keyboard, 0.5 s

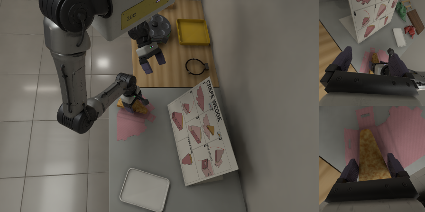R 36 1147 568, 28 95 -15, -49 0 -87, 74. L 116 946 665, 50 59 -64, -60 -29 -74, 94. Base. Camera 1190, 13 89 44, 99 -14 0

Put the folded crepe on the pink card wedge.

R> f21 x2
